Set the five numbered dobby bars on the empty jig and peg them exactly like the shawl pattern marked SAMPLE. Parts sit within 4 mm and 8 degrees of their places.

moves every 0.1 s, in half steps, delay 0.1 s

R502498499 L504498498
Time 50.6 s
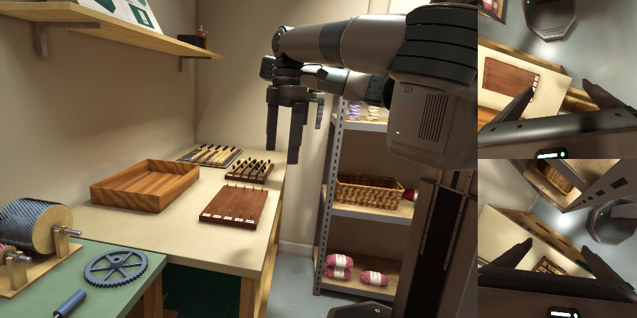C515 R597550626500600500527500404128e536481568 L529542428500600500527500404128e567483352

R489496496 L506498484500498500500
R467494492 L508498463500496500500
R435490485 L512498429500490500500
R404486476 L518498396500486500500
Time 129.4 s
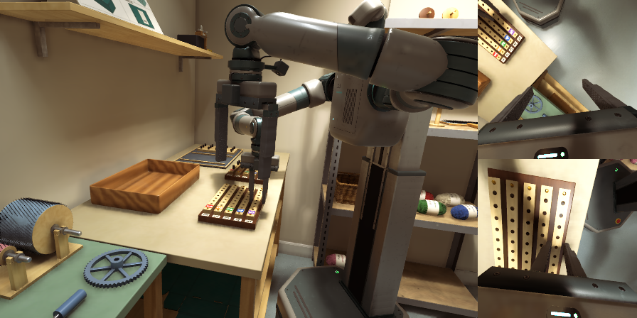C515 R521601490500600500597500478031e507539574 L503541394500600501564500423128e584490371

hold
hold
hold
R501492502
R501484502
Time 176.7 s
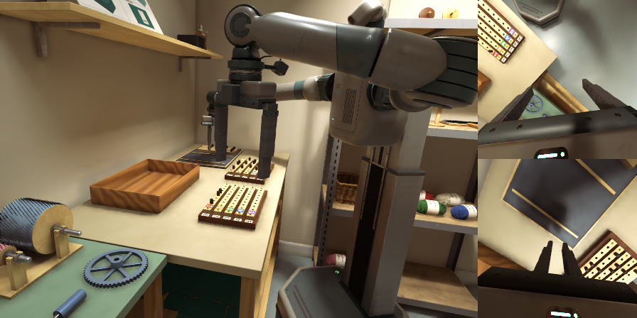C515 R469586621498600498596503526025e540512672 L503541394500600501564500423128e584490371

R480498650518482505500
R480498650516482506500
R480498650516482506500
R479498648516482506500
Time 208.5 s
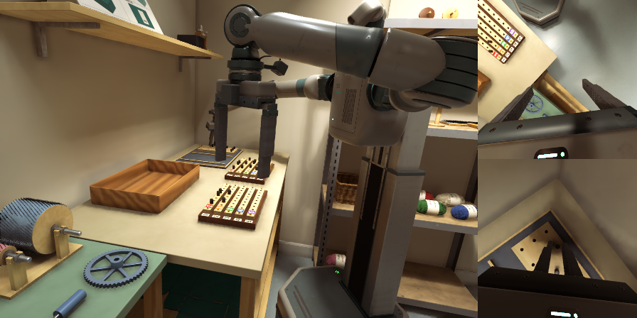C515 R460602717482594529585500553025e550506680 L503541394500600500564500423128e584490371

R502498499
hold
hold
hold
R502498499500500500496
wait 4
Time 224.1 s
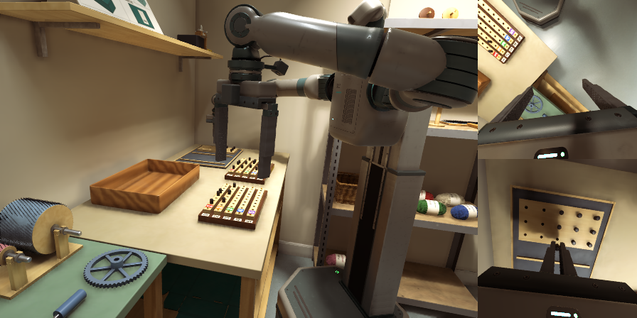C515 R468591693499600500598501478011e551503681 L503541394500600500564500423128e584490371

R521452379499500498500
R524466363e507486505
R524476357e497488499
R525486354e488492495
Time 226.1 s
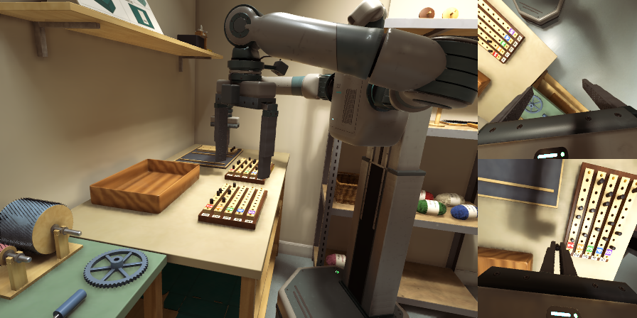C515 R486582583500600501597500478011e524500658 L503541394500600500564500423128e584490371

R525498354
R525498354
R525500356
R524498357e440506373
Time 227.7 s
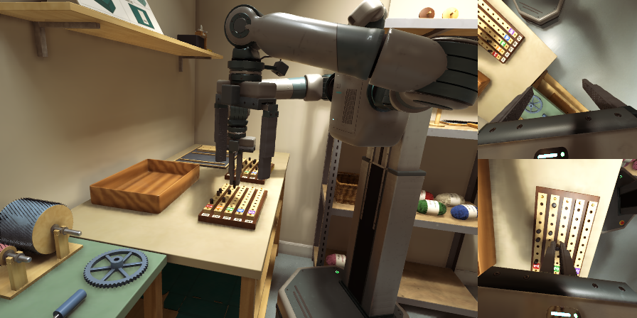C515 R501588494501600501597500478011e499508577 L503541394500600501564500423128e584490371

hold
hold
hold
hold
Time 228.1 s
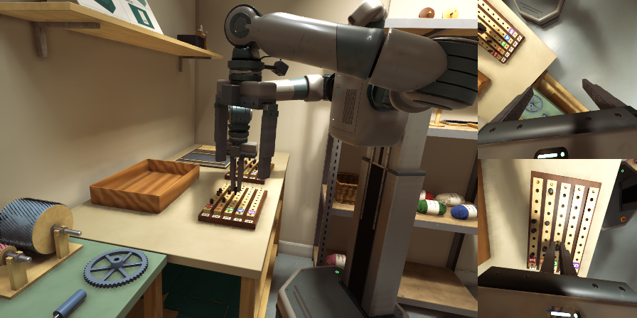C515 R502590488500600500597500478011e500510572 L503541394500600501564500423128e584490371

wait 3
R502498504
hold
hold
R502506504
R502516504
R502522504
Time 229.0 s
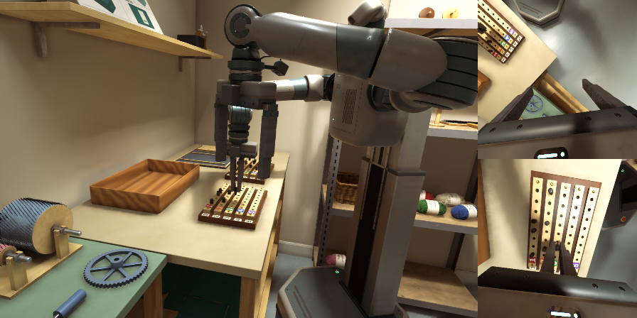C515 R502591488500600500598500478011e500510572 L503541394500600501564500423128e584490371

R501522502
R501524502
R503526501
R503528501
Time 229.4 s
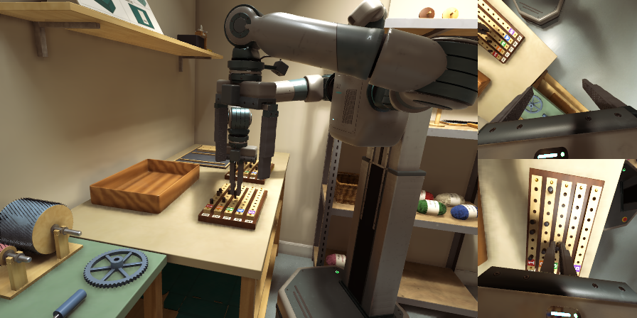C515 R501594488500600500598500478011e500512572 L503541394500600501564500423128e584490371

R501526502
R501518502
hold
hold
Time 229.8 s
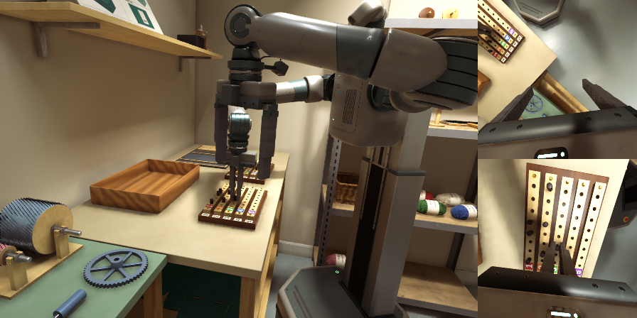C515 R501599488500600500598500478011e501515571 L503541394500600501564500423128e584490371

hold
hold
hold
R502500504500500500514
hold
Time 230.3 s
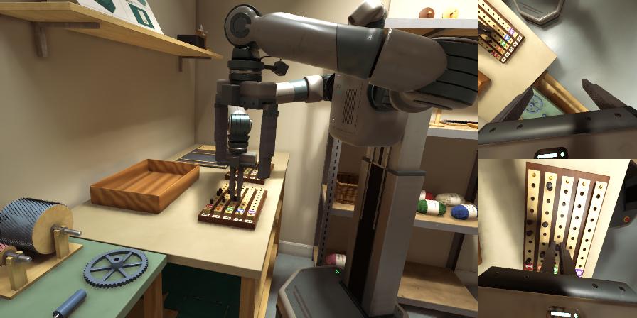C515 R502599488500600500598500478012e501515571 L503541394500600501564500423128e584490371

hold
hold
R503486501
R503464501
R501444511
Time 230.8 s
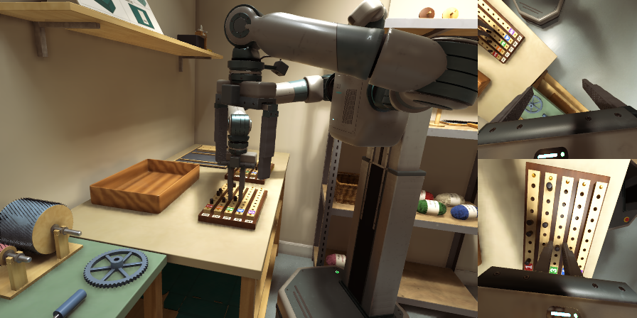C515 R502599488500600500598500478025e501515572 L503541394500600501564500423128e584490371

R498432528e491454522
R494436556500498500500
R490452589502496499500
R486468621502494499500
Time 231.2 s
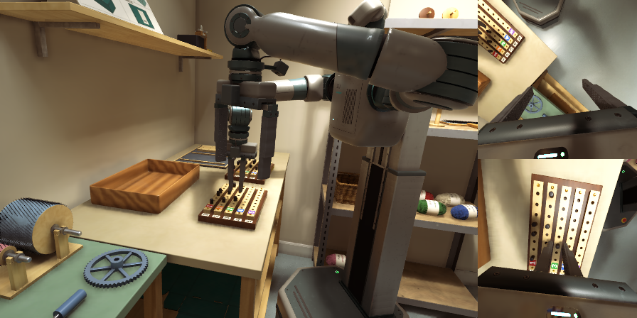C515 R501590491500600500598500478025e499509575 L503541394500600501564500423128e584490371

R484480639502494499500
R483486647502492499500
R484492648504490498500e512488634
R484496648504490500500e518482627
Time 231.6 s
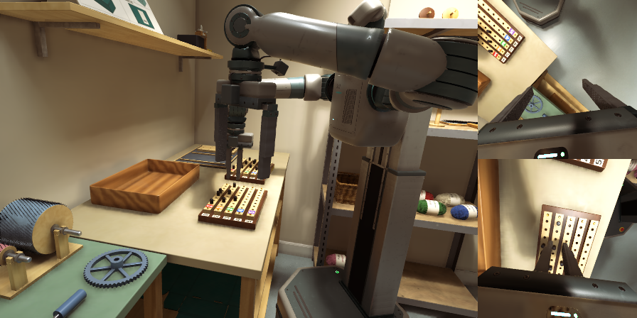C515 R498586511500600501598500481025e498506595 L503541394500600501564500423128e584490371

R484498648504490500500
R484498648504488500500
R483498651504488498500
R483498651504488498500
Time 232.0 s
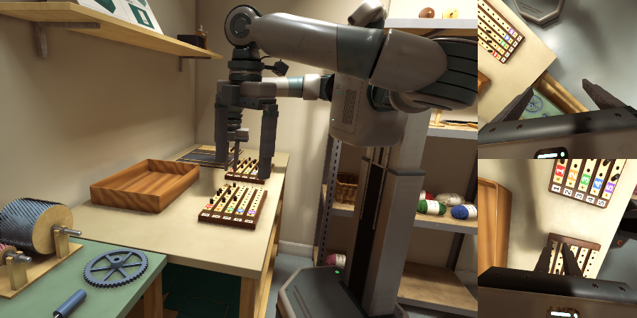C515 R495586534500600502599501487025e502503616 L503541394500600501564500423128e584490371

R483498651504488498500
R482498649504488500500e554488611
R484498648504490500500e559486607
R484498648504490500500
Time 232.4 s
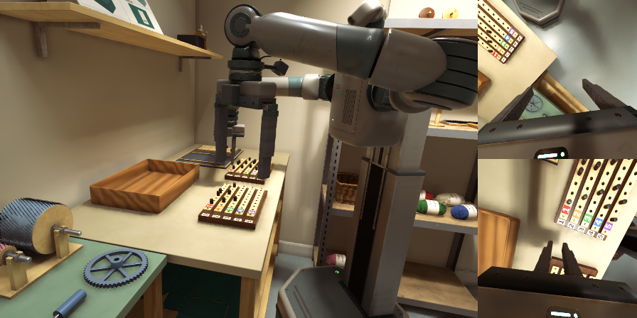C515 R492586558500600504600500494025e510502637 L503541394500600501564500423128e584490371

R484500650504490500500
R483498651504488500500
R482498649504488500500
R482498649504488500500e574488582
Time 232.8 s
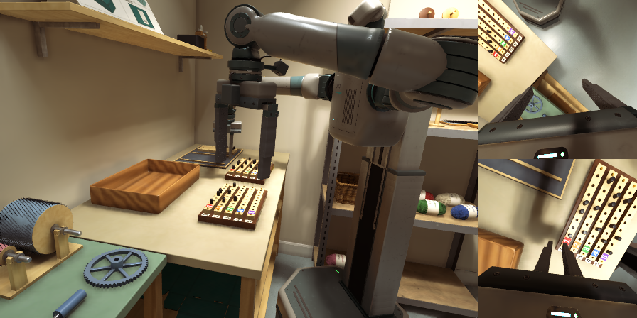C515 R488586581500600506600500500025e521501654 L503541394500600501564500423128e584490371

R482498649504490500500
R484498648504490500500
R484498648504490500500
R484498648505490502500
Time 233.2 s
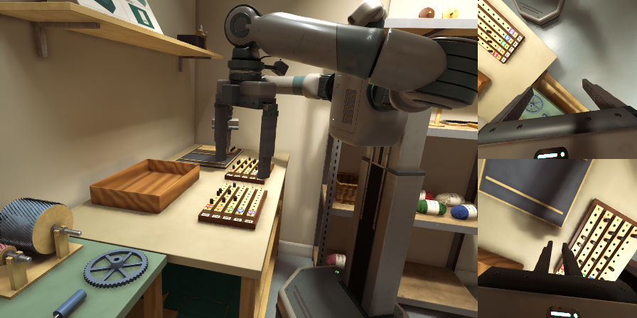C515 R485586605500600508600500506025e533499668 L503541394500600501564500423128e584490371

R482498649504488503500
R484498648504488503500
R482498649503488501500e560496540
R484498648504490500500e551496531
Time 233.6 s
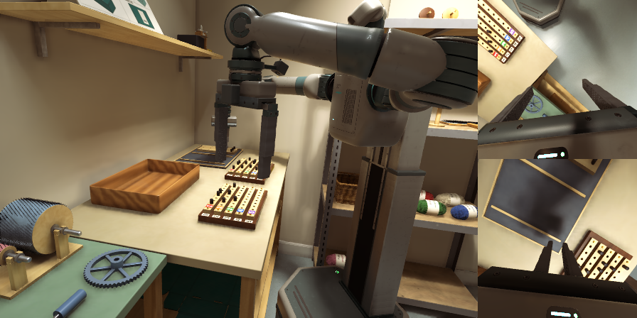C515 R481586628499600509599500512025e545500677 L503541394500600501564500423128e584490371

R481498647504490500500e544496525
R481498647505490502500e540498523
R483498647505488502500
R484498648505488502500
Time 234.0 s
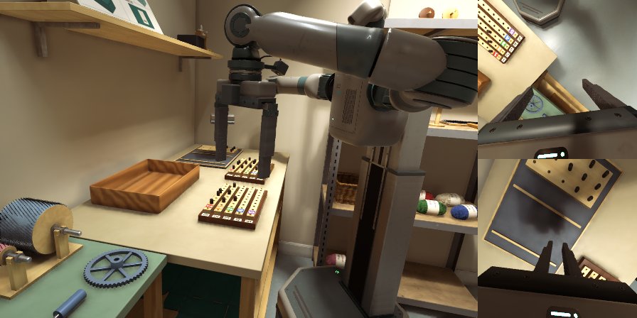C515 R478586652498599511598500518025e553499682 L503541394500600501564500423128e584490371

R484500648505490502500
R483508647505490502500
R482518645504492503500
R482528640503492501500
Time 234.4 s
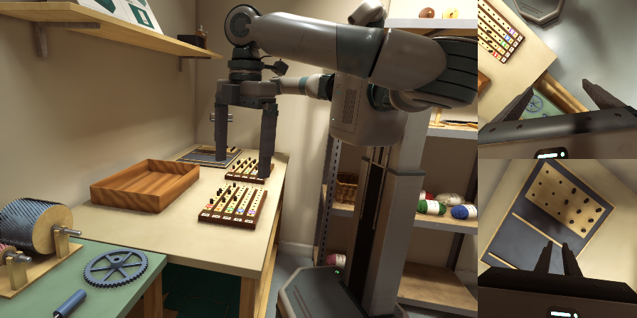C515 R475586675497599513597500524025e558500685 L503541394500600500564500423128e584490371

R484538635503494501500
R486538616503494501500e475512485
R489534592e472512485
R493522563504496503500e479508488
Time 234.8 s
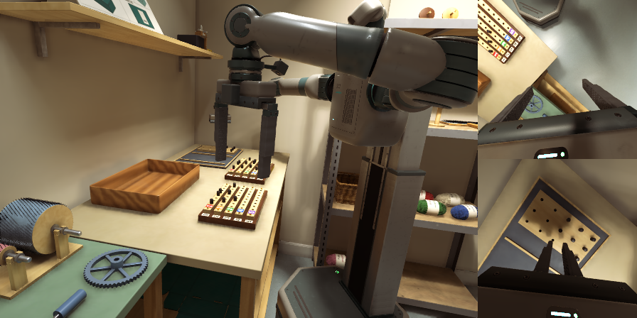C515 R472592697497599513596500528025e556502684 L503541394500600500564500423128e584490371

hold
hold
hold
hold
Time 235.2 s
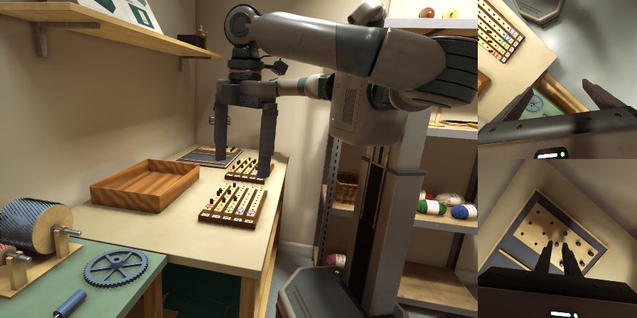C515 R470595705496599514596500530025e554503682 L503541394500600500564500423128e584490371

R502498499
hold
hold
hold
R503498496
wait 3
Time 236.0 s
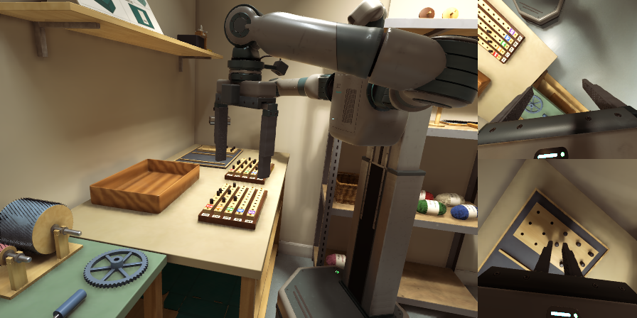C515 R470595705495599514596500530025e554503683 L503541394500600500564500423128e584490371

R503514496
R503530496
R503542496
R502540499
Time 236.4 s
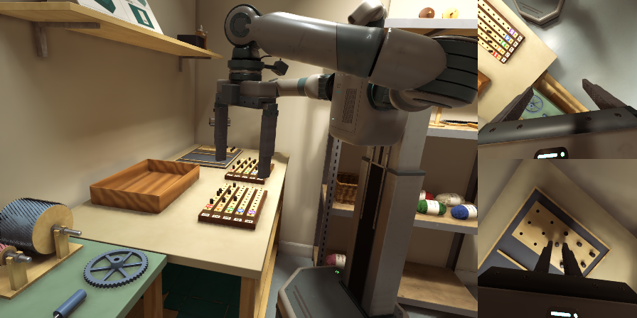C515 R470598705495599514596500530025e554503682 L503541394500600500564500423128e584490371

R502528499
R502514499
hold
R502500499500500500483
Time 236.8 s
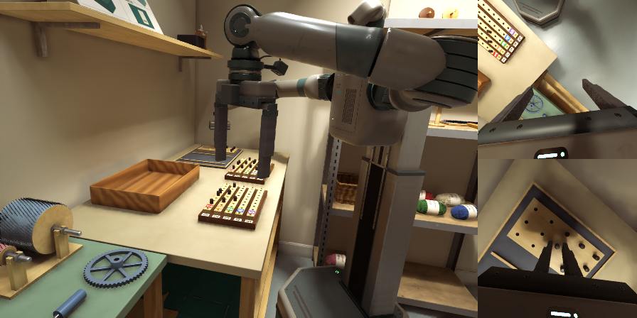C515 R470603705495599514596500529025e552505681 L503541394500600500564500423128e584490371

R502498499
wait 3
R502498499500500500496
hold
hold
R502474499
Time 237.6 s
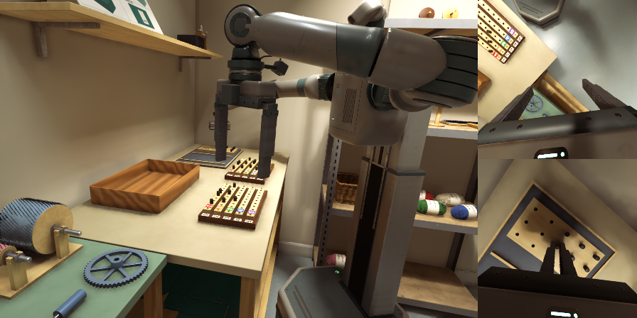C515 R470603705496599514596500529011e552506681 L503541394500600500564500423128e584490371

R502452499
R502426495
R506414484
R509416460500502500500
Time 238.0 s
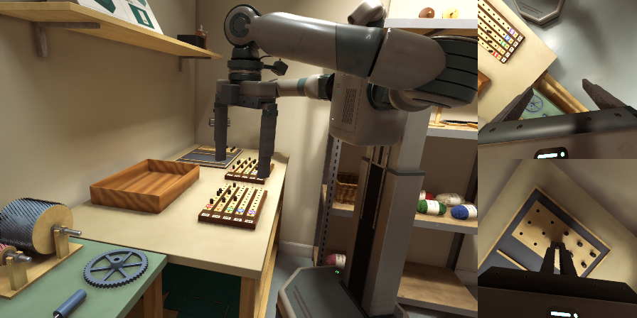C515 R470596704495599514596500530011e554504682 L503541394500600500564500423128e584490371

R515426430500504500500
R520442399500506500500
R523456375500508500500e513482509
R525468361499508498500
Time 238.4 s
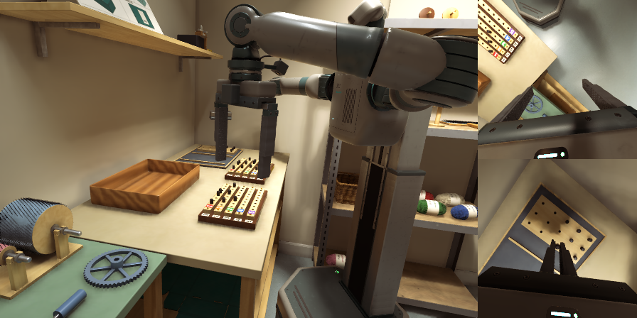C515 R472585693495599515596501527011e559500685 L503541394500600500564500423128e584490371

R527478355499510498500
R528488353499510498500
R528494353499510498500
R528498353497512499500e463496484
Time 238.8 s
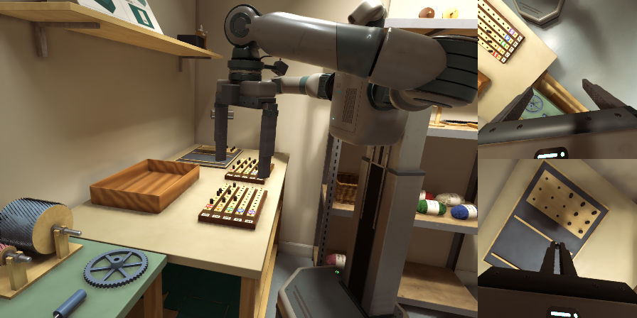C515 R476581671496599515597500522011e559498685 L503541394500600500564500423128e584489371

R528498353497512499500e455496480
R527498351497512499500e449496474
R528498353500512500500e442498468
R528498353500512500500e434498461
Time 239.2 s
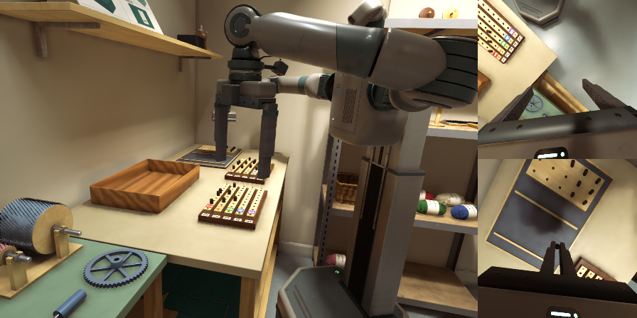C515 R481582647497599515599500516011e554498683 L503541394500600500564500423128e584490371

R528498353500512500500e429498455
R528498353499512498500e424498448
R528500353497512499500e418500442
R528500353497512499500e416502434
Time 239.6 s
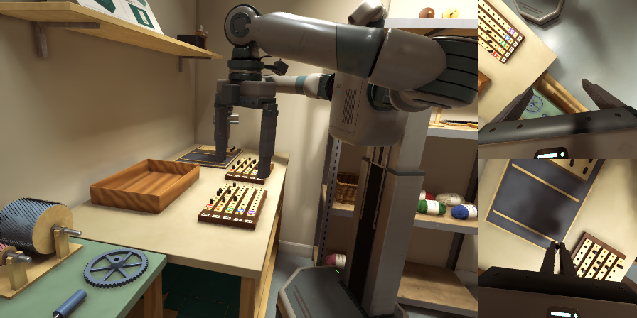C515 R485581624498599516600500509011e544498676 L503541394500600500564500423128e584490371

R528498353497512499500e413502427
R529498354499512498500e411502419
R528498353500512500500e410502411
R529500354500512500500e411502404
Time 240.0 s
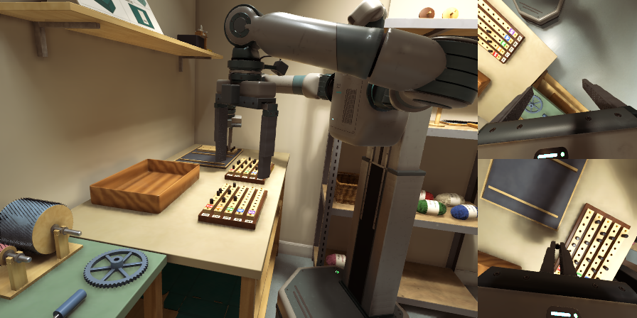C515 R489581600500599515600500503011e531498665 L503541394500600500564500423128e584490371

R526500354500512500500
R527498355497512499500
R527498355497512499500
R527498355498512501500
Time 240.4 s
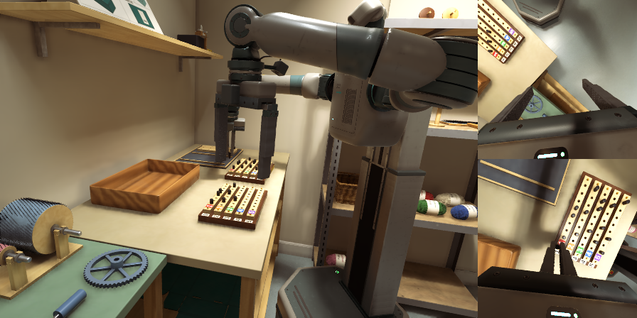C515 R493582577501599516600500496011e517498649 L503541394500600500564500423128e584490371

R528498353500512500500
R528500353500514500500e438506363
R528500353500514500500
R527500355498514501500
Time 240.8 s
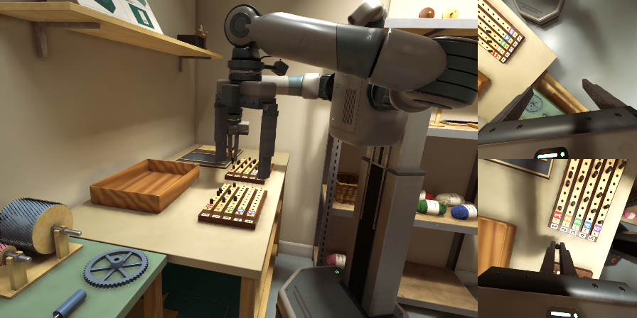C515 R497582554502599516599500489011e506500629 L503541394500600500564500423128e584490371

R527502355498512501500
R528510357498512501500
R526520358498510501500
R527532364498508501500e487526364
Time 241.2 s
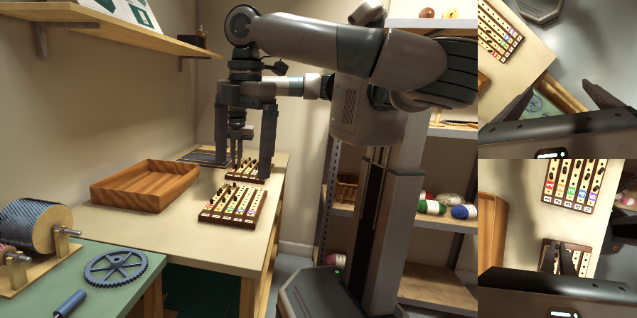C515 R502583530503599516598500482011e500501607 L503541394500600501564500423128e584490371

R524536372498506501500
R521532396498506501500
R515526421
R511516454
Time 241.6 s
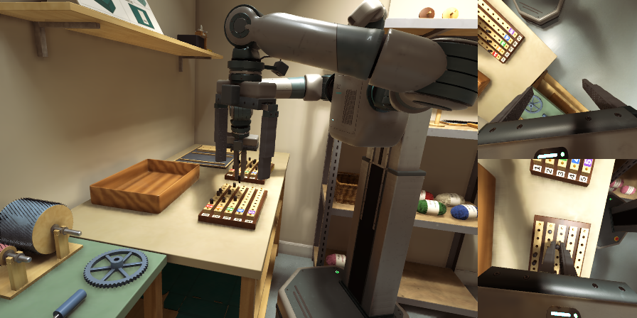C515 R505588511503599516598500478011e498506586 L503541394500600501564500423128e584490371

hold
hold
hold
hold
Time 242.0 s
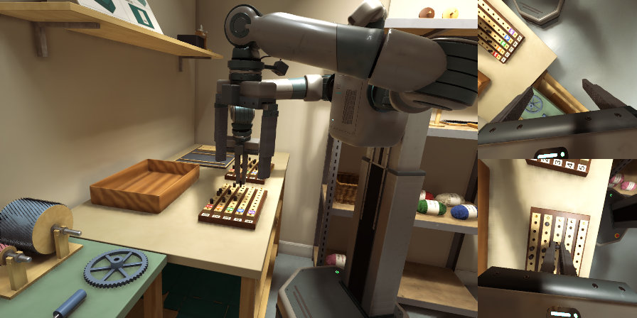C515 R506590506503599515597500477011e499508580 L503541394500600501564500423128e584490371

hold
hold
R501498502
R500498504
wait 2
R500508504
R500518504
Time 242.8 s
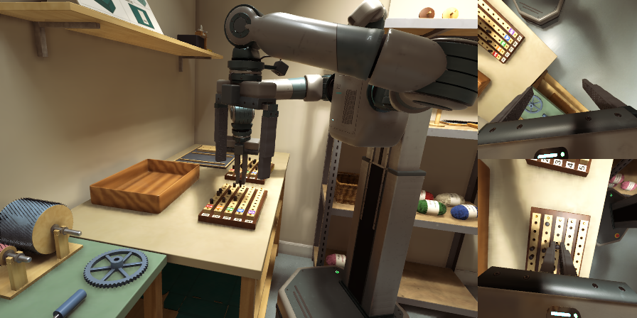C515 R506590507503599515597500478011e499508580 L503541394500600501564500423128e584490371

R500524504
R502524504
R502524504
R502526504
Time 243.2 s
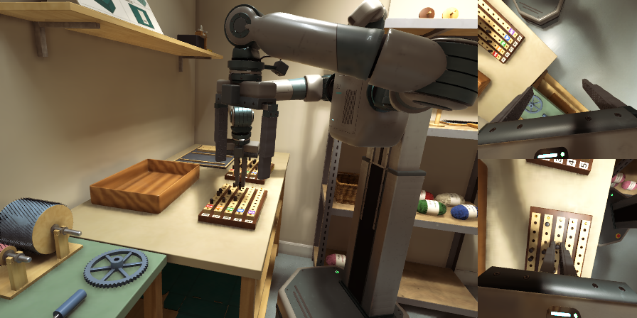C515 R506593507503599515597500477011e499510580 L503541394500600501564500423128e584490371

R501528502
R501526502
R501526502
hold
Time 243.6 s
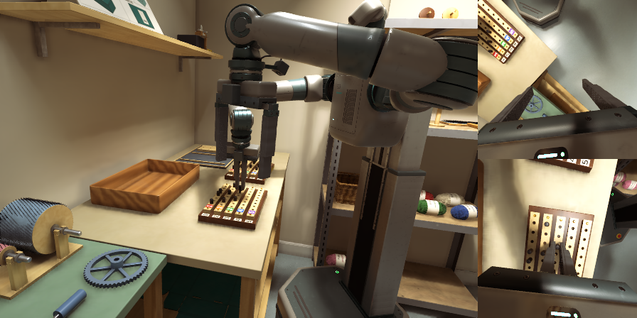C515 R506596507503599515597500477011e499512580 L503541394500600501564500423128e584490371

R503522505
hold
hold
hold
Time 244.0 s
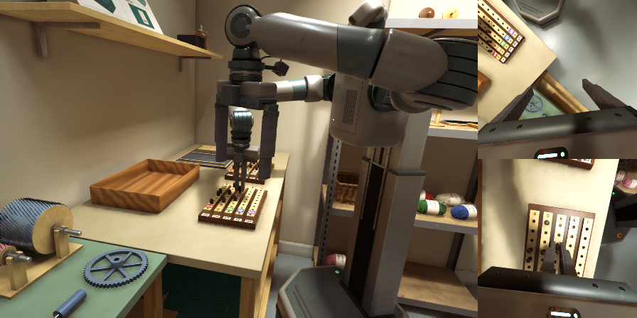C515 R506597506503599515597500478011e499512580 L503541394500600501564500423128e584490371

R504504509
R504492509
R504480507
R504472505
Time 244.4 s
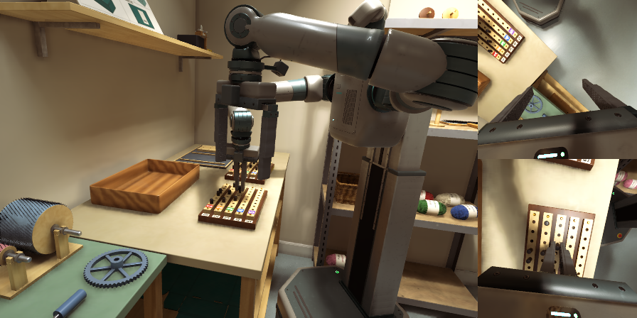C515 R506597507503599515597500478011e499512580 L503542394500600501564500423128e584490371

R503472501
hold
hold
R501496502
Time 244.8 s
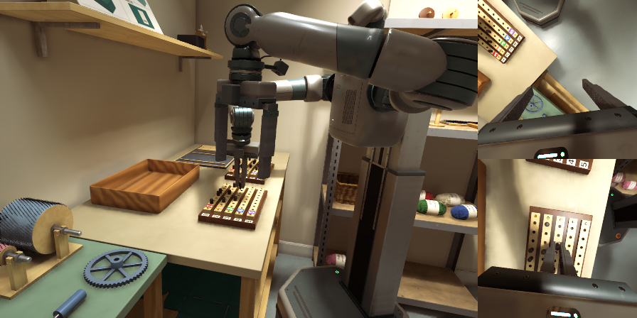C515 R506593507503599515597500478011e499510580 L503541394500600501564500423128e584490371

hold
hold
R503502501
R502508499
R501518497
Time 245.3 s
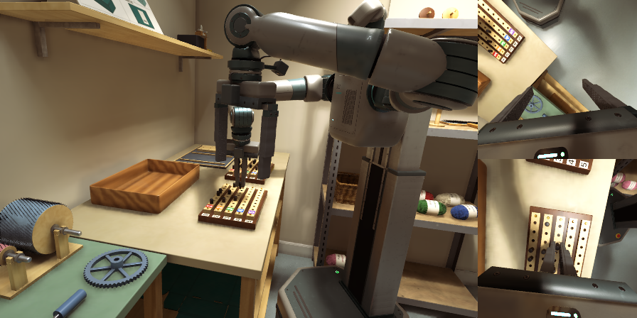C515 R506593507503599515597500478011e499510580 L503541394500600501564500423128e584490371

R502524499
R502526499
R503526501
Re502508495
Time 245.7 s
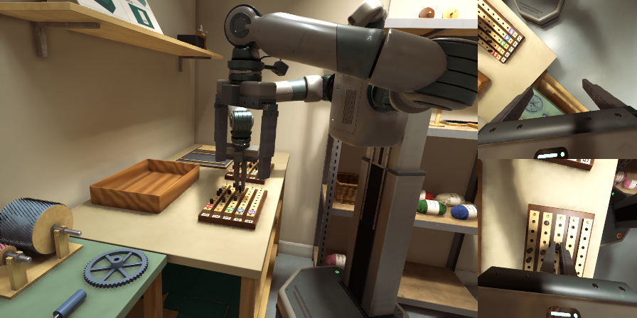C515 R506597506503599515597500477011e499512579 L503541394500600501564500423128e584490371

R502510504
hold
hold
hold
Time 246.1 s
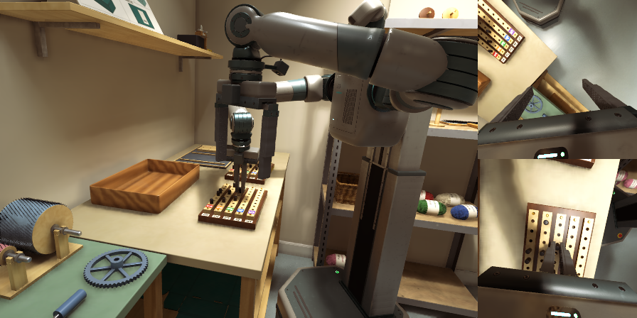C515 R506598506503599515597500478011e499513579 L503541394500600501564500423128e584490371

R502504504500500500514
hold
hold
hold
R503494501
